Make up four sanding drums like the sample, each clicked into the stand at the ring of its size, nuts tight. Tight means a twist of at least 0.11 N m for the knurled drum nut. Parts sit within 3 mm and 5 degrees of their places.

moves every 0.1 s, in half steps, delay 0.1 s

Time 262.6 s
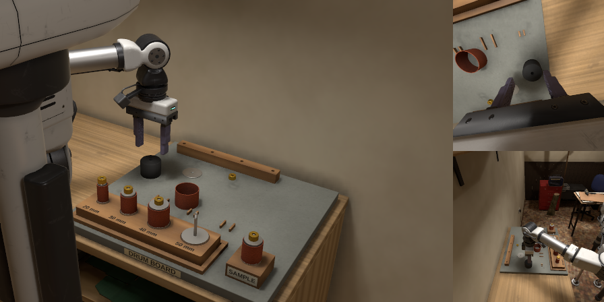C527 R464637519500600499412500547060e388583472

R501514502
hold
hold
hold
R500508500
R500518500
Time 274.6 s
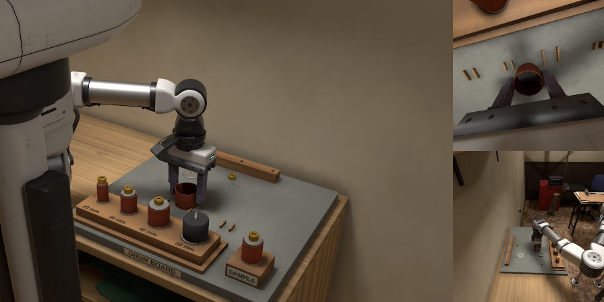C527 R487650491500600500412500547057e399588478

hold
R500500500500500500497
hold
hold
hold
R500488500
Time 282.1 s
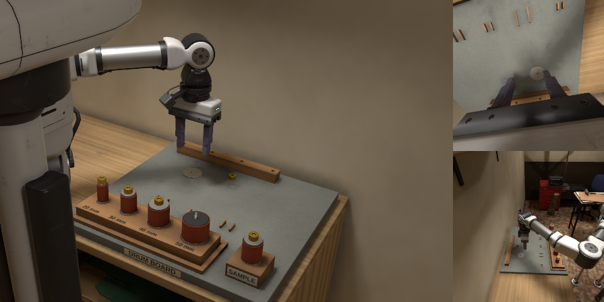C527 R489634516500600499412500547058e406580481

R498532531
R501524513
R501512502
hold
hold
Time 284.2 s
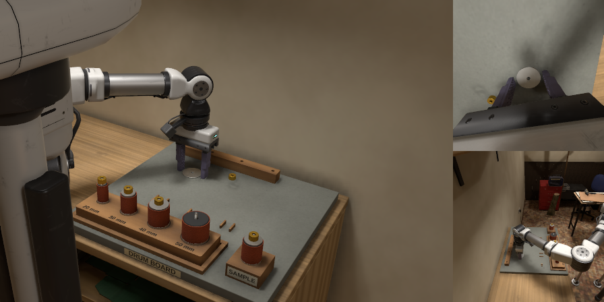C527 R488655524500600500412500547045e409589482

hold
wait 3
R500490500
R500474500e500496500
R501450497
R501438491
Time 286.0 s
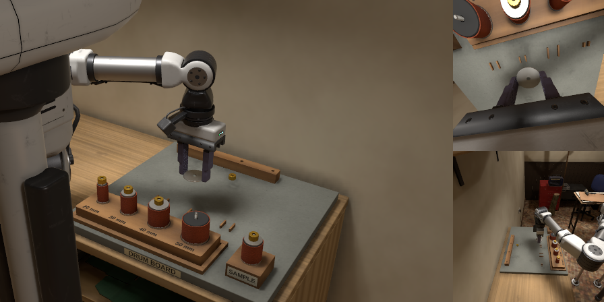C527 R492633483500600501412500547045e402580480

R507482384e523492508
R509484388e529494512
R508490401
R507496419498500501500
R503508451
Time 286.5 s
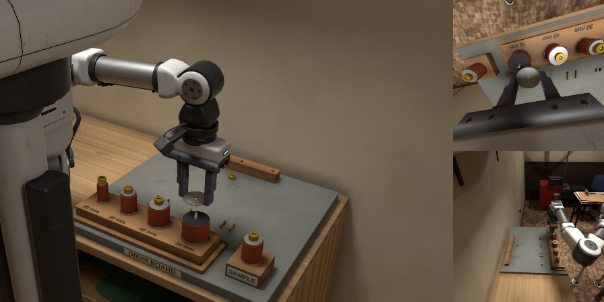C527 R494629455500600501412500547045e407577482

R502514475
R501512491
R501504497
hold
hold
hold
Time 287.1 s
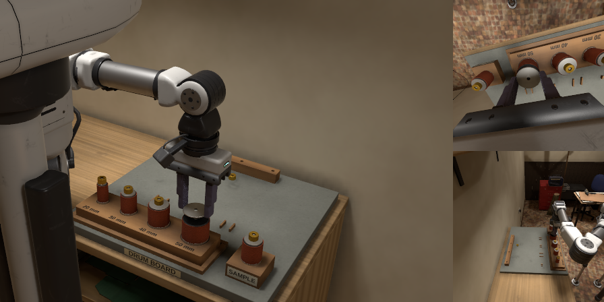C527 R494631450500600500412500547045e411577483

R503504501
R503508501
R501510502
R500510500
R500512500
R500512500
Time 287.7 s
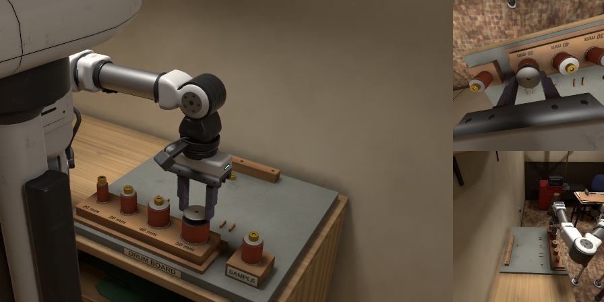C527 R495634451500600500412500547045e411578483

R500512500
R500508500
R500504500500500500513
hold
hold
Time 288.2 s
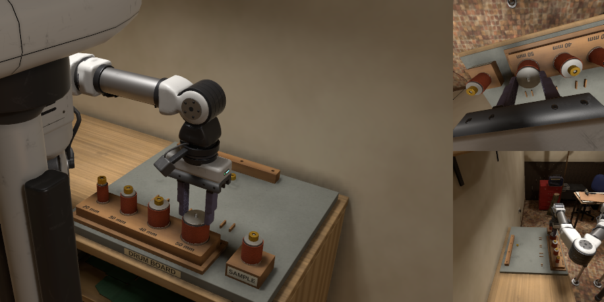C527 R495636451500600500412500547045e411579483

hold
hold
hold
hold
hold
R500484500
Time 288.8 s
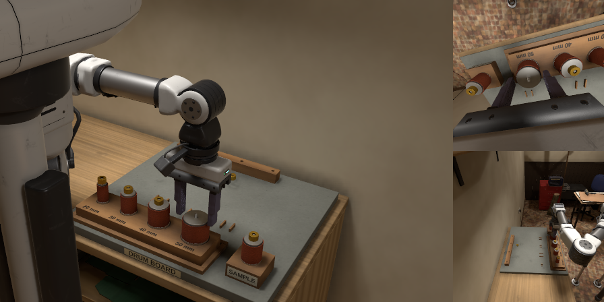C527 R495636451500600500412500547058e411579483

R500466504
R506458524
R513462547500496500469
R520478572500484500500
R526496591500470500500
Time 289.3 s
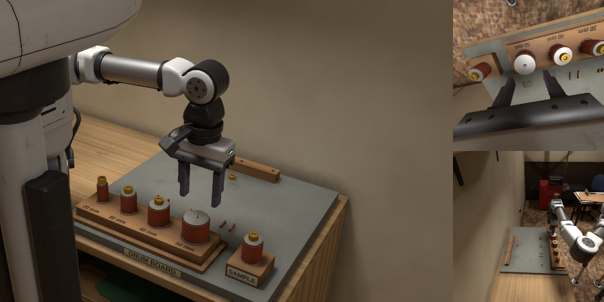C527 R496628457500600500411500545058e410575483

R530508607500462500500
R531512613500460500500
R532514617500458500500
R532514617502458499500
R534514616502460499500e537510510
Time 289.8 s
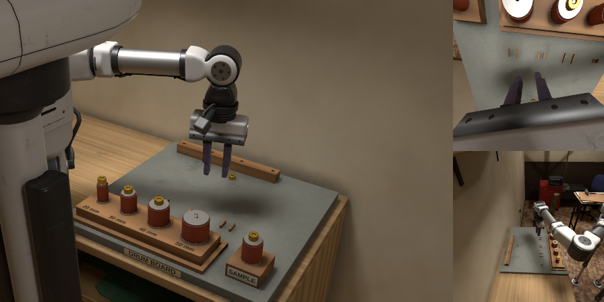C527 R504630488499600499400500509027e415576484

R531514615502460499500e541514511
R533516614502460499500
R531518609502460499500
R526526591502460499500
R520532568502462499500
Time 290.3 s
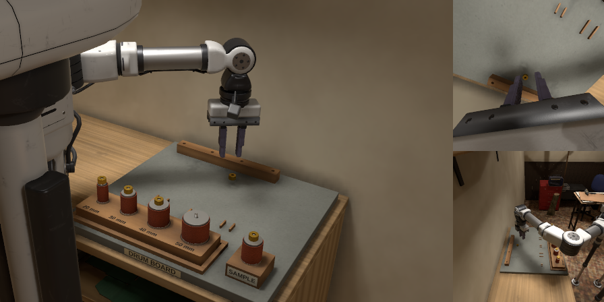C527 R511635515499600499403499474027e427579486

R512532538502474499500
R507528517
R502516504
hold
R500500500
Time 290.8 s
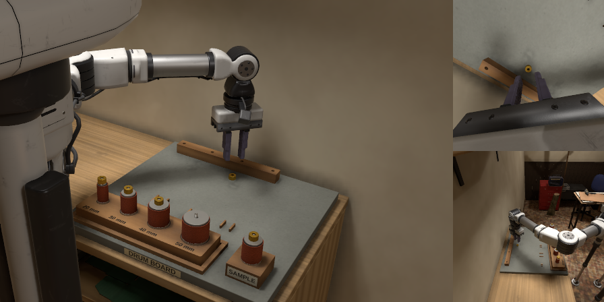C527 R513640521500600500407500463027e430581487

hold
R500502500
R500512500
R500524500
R501540502
R501548502
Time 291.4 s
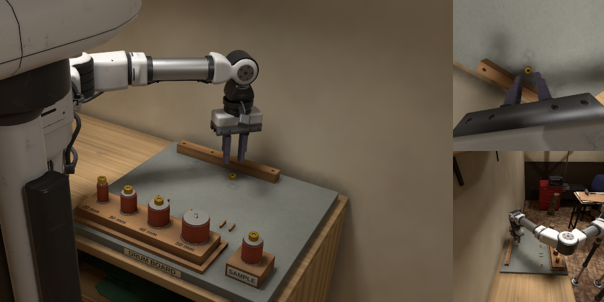C527 R513645521500600500407500464027e430583487

R500548500
R500538500
R502526499
R502516499
R500508500
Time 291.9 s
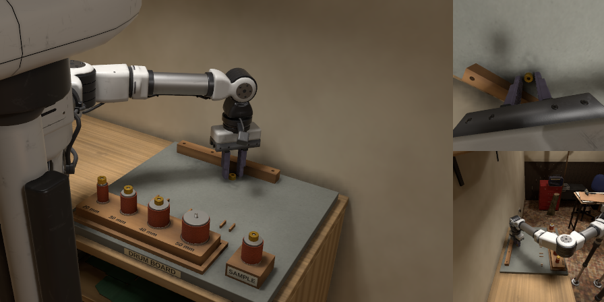C527 R513653521500600500407500464027e430587487

hold
hold
R500500500500500500484
hold
hold
hold
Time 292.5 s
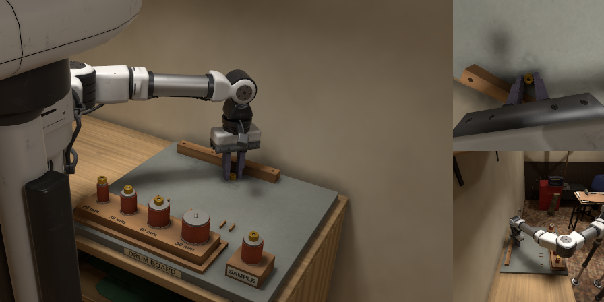C527 R513654521500600500407500464016e430588487

hold
hold
R500500500500500500494
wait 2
R500486500
R499470498
R498450496
R498440490500498500500
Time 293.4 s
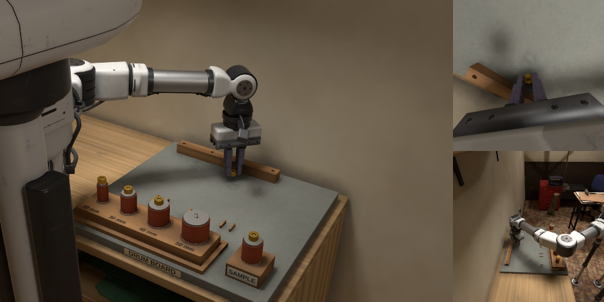C527 R513650521500600500407500464016e430586487

R494440474500484500500
R486450456498468501500
R480464432498460501500
R476474412498460501500e456494493
R472480397500460500500e450496491
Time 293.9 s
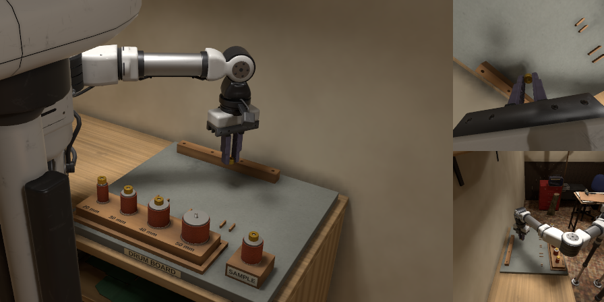C527 R510638510500600500417500444016e425579486

R468482390500460500500e454488489
R468484388498460501500e463486490
R469482387498460501500
R469482387498458501500
R469484387498458501500
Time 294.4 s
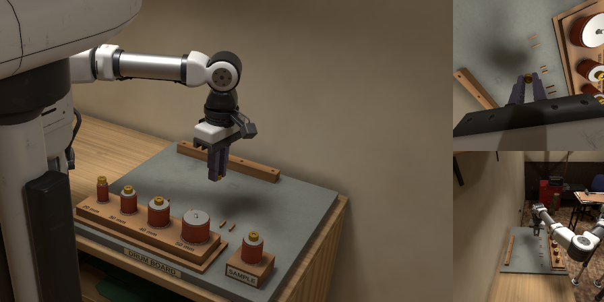C527 R503633482500600501442501419016e414576484

R470482389498460501500
R472484392498460501500
R475490404497460499500
R479498424497458499500
R487508453498458501500e503498501
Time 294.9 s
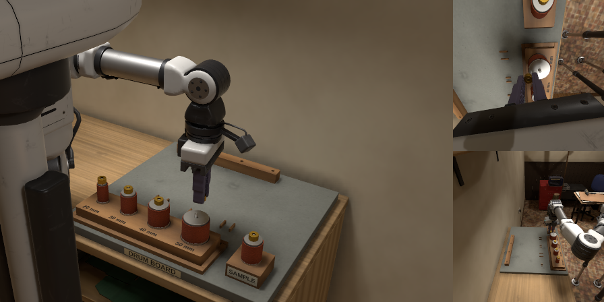C527 R496629455500600500475500403016e410571482

R494514476500454500500
R499512492500430500500
R499506498500408500500
R500500500500426500500
R502500499500462500500
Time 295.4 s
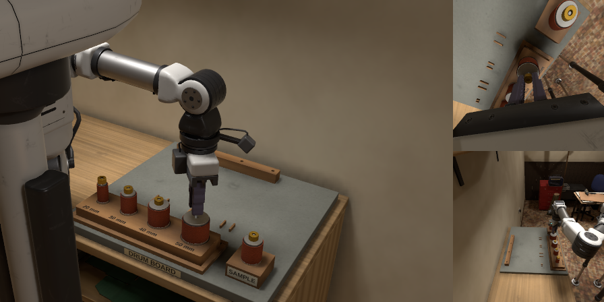C527 R494631451500600500533500406016e410568482

R500500500500486500500
hold
hold
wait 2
R500504500
R500506500
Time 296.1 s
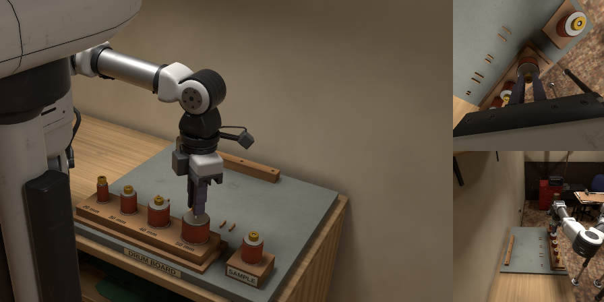C527 R494631451500600500543500410016e410567481

R500510500
R500512500
R500510500
R500506500
hold
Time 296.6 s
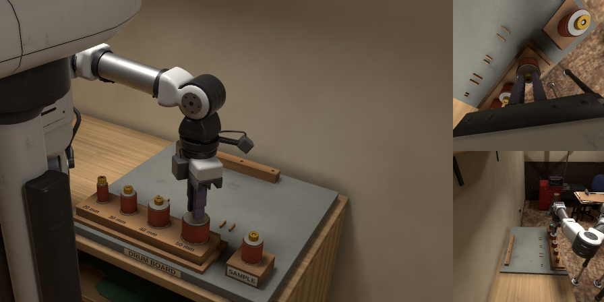C527 R494633451500600500543500410016e410568482

hold
R500500500500546500500
R500500500500594500500
R500500500500616500500e502528504
R500500500500618500500
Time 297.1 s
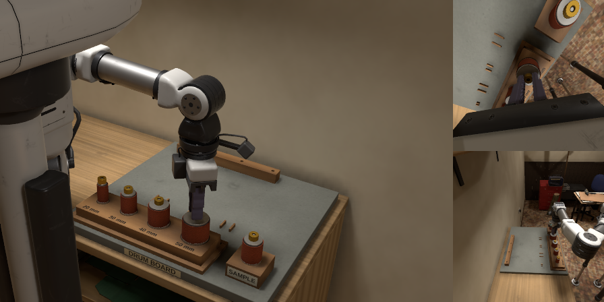C527 R494634451500600500502500400016e410571482

R500500500498618501500
R500500500498618501500
R502500499500618500500
R502500499500618500500
R502500499500618500500
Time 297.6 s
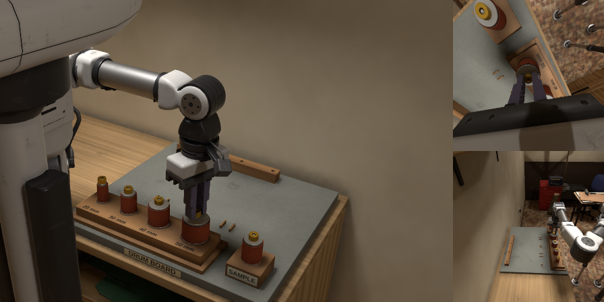C527 R494634451500600500415500448016e411576483

R502500499500618500500
R502500499500618500500e499522503
R502500499500618500500
R499500498500618500500
R499500498500618500500
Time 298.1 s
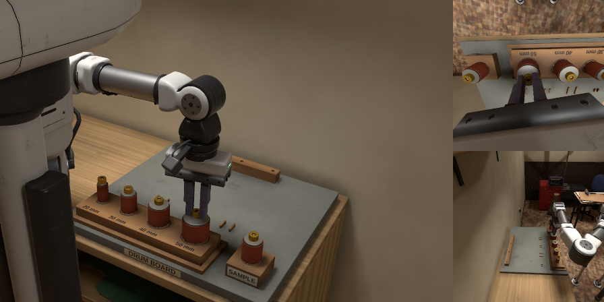C527 R495634451500600500407500538016e411579483

R499500498500618500500
R500500500501618502500
R500500500501618502500
R500500500500610500510
R500500500500574500500
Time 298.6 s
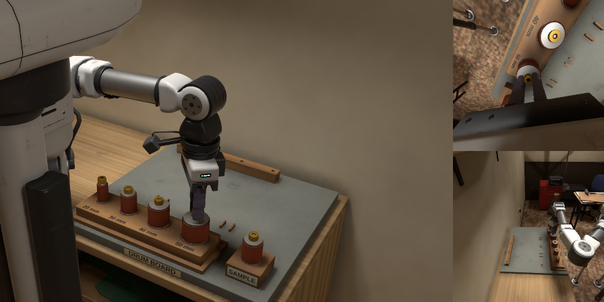C527 R495634451500600500496500600016e411583483

R500500500500526500500
R500500500500464500500e503500501
R500500500500414500500
R500500500500386500500
R500500500500382500500e502490499
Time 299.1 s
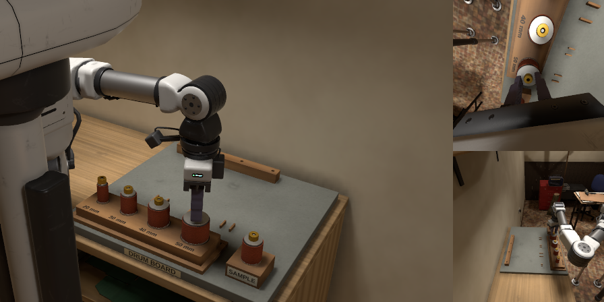C527 R495634451500600500480500598026e411582483

R500500500500382500500
R500500500500382500500
R500500500500382500500
R500500500500382500500
R500500500500382500500
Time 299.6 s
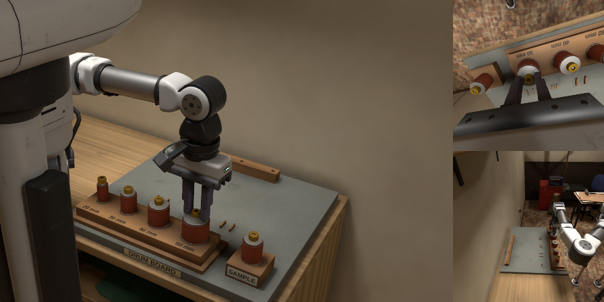C527 R495634451500600500409500541026e411579483

R500500500500382500500e496490500
R500500500500382500500
R500500500499382498500
R500498500500382500500
R499500498500382500500e497484499
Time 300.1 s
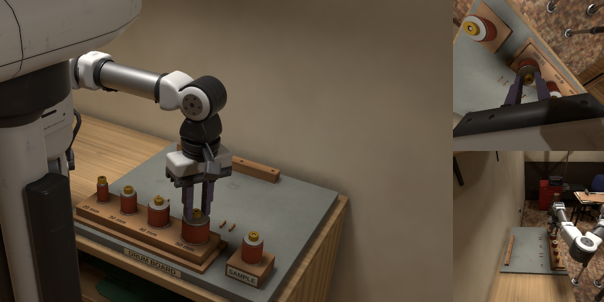C527 R495634451500600500425500434026e411574482

R500500500500382500500
R500500500500382500500
R500500500500382500500e497486499
R500500500500382500500
R500500500500382500500
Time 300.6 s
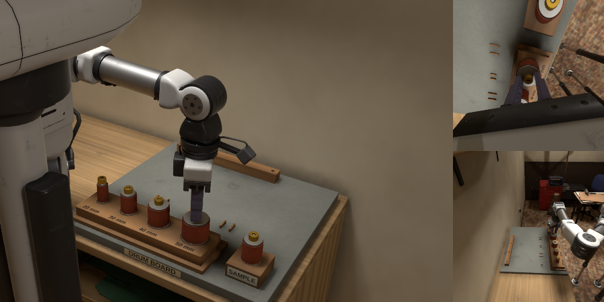C527 R495634451499600500510500400026e411570482

R500500500500382500500
R500500500500382500500
R500500500500382500500e498480496
R500498500500382500500
R500498500500382500500
